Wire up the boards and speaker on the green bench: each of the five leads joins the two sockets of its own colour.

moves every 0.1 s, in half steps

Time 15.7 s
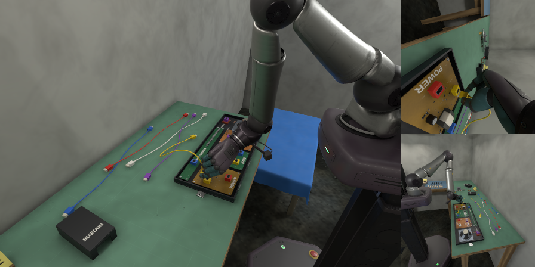C532 R507627394435571526465502407003t516534625i515561627m507545565r490542558l478541552e536504380

R499494501475506455500m500500501
R498492504472506449500e527456524
R497492506470506449500t500508498e520470525
R495492507470506449500e510484526
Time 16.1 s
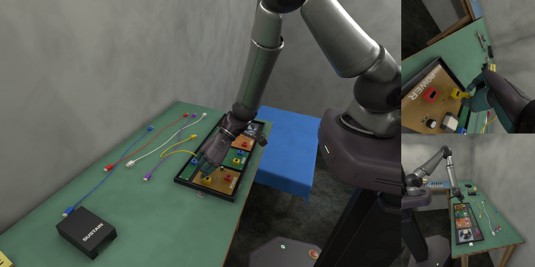C532 R507627394462592513462497408003t516534625i515560627m507545565r490542558l478541552e541497384

R495494510470506449500r500500501e500500524
R494494508472504452500t500508498i502490497l501499501
R500492506
R506486500495502491500
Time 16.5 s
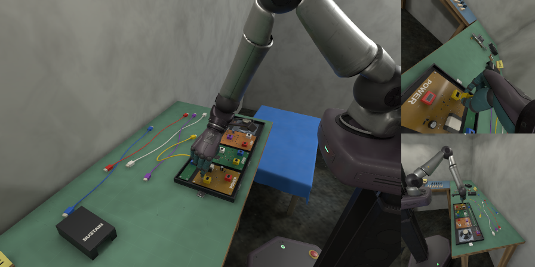C532 R507626394485599500458494409004t515533625i516560626m507545565r490542559l479540553e540497387

R516486494507502513500
R522488491513502526500
R525494488513502526500
R523498492511502517500
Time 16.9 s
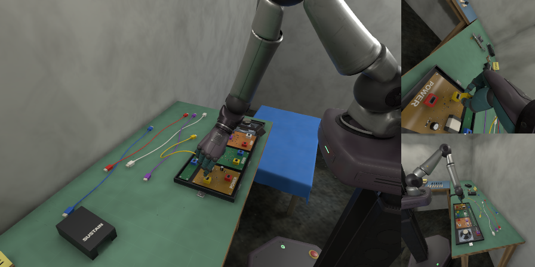C532 R509624393474596506458494409004t515533625i516560626m507545565r490542559l479540553e543494387

hold
hold
hold
R503500500
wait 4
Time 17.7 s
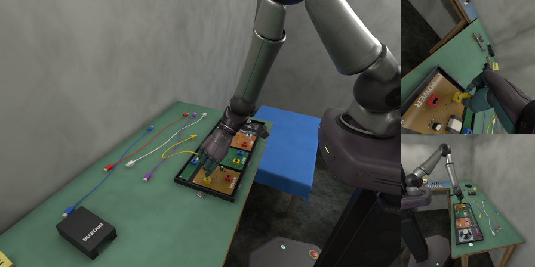C532 R511624393471595508458495409004t515533625i516560626m507545565r490542559l479540553e543493386

R503500500500500503500
hold
hold
R501498499500500500500
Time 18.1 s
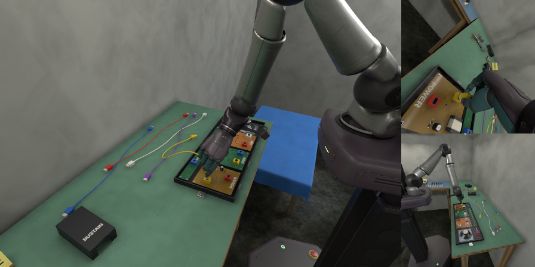C532 R511624392470595508458494410004t515533625i516560626m507545565r490542559l479540553e543493386

hold
hold
hold
R503500500504506507500
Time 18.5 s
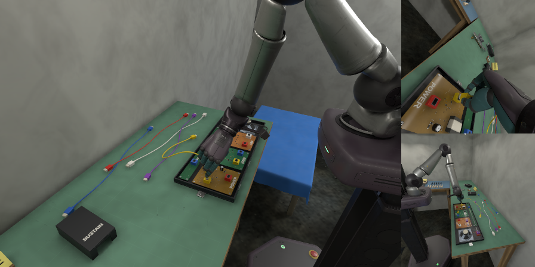C532 R510624392470595508458495410004t515533625i516560626m507545565r490542559l479540553e543493386

R501502499508510512500
R504506499508510512500
R503508500
R501508501
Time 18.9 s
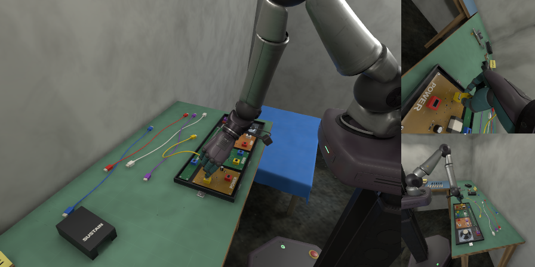C532 R510625392465593514453496412004t515533625i516559626m507545565r490542559l479540553e543494385

R500506500
R501506501t501510497i501489497
R501506504t501512496i501488496r500500499l500501499
Rt502513496i502487496m500500499r500501498
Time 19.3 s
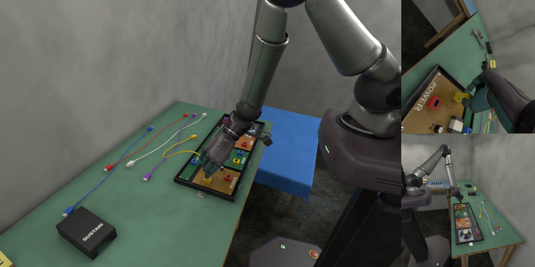C532 R510626392465593514453496412004t514533625i516559626m507545565r490542559l479541553e542494385

R500504503t502514496i502486495m500500498l500501498
R501504501t502515496i502485495r500501498
Rt502516495i503484494m500500498
hold
hold
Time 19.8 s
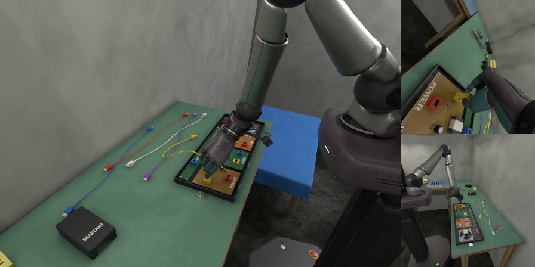C532 R510626392465593514454496412003t514533625i516558626m507545563r490543556l478542551e542495385

R501506501t503525491i504476490m500500501r499500501
R500508503500504500500t506537483i507465482l500500501
R499510501500500500500t506539480i507463478
R499512501497492500500t506539480r500500499l501500500
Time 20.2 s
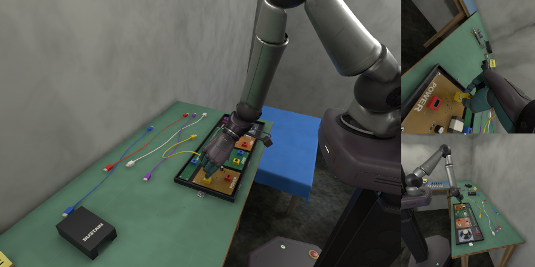C532 R510626392465593514453495412002t514533625i516557626m507545564r490543557l478542552e542495385

R499512501499490501500i508463478m500500499l500500499
R496512501503494497500
R497514500506506497500
R497514500503518497500
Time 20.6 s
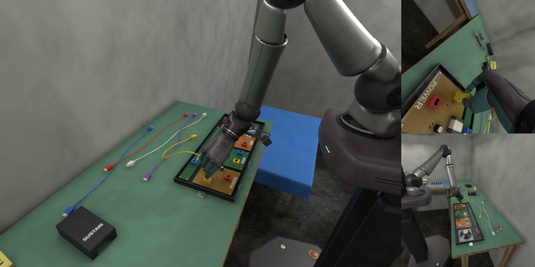C532 R510626392465592514455496411002t513533624i516557626m507545563r490543556l478542551e542495385

R499514501500526500500
R498512504501530499500
R498512504501526499500
R503510506496516501500
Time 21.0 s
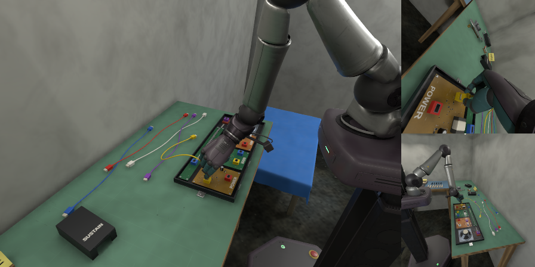C532 R510627392468593520442497419002t510534624i516557626m507545563r490543556l478542551e542495382

R503512506494502503500
R501512507499486501500
R500512506501482499500
hold
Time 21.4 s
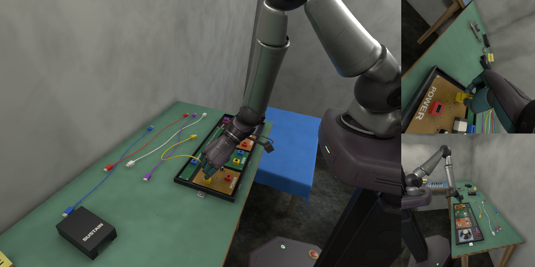C532 R510627392466592517444495417001t510534624i516557626m507545563r490543556l478542551e541496384

R500510506501494499500
hold
hold
R500510506499496499500
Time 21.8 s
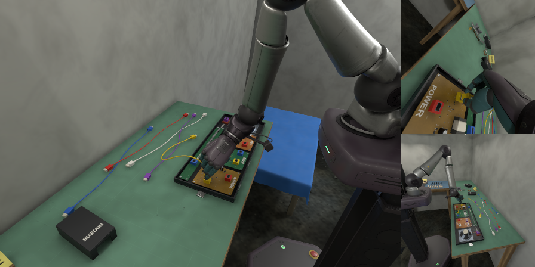C532 R510627392466592517447495416001t510535624i516558626m507545563r490543556l478542551e541496384

R498512504496486501500
R498516504491476502500
R498516504496480501500
R497516503501490499500
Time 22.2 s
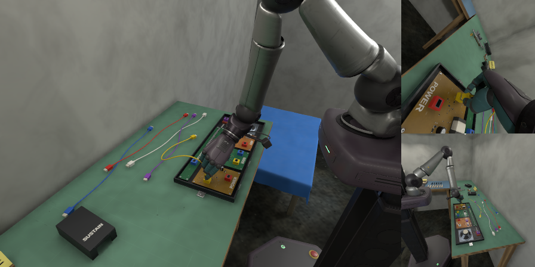C532 R510628392463592511455492411002t511535624i516558626m507545563r490543556l478542551e540497387

R497516503499512499500
R498516504494528500500
R498516504496540498500
R497516506500540497500
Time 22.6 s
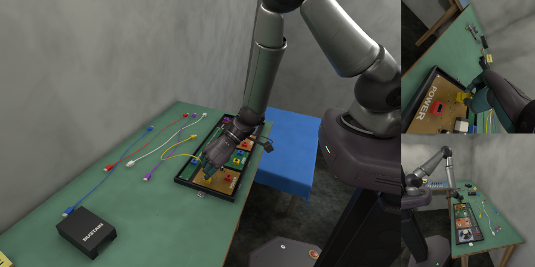C532 R510628392465593515441491420001t509535624i516558626m507545563r490543556l478542551e540497387

R498516507497530500500
R500516508493512504500
R500516508494492503500
R497516506501476499500
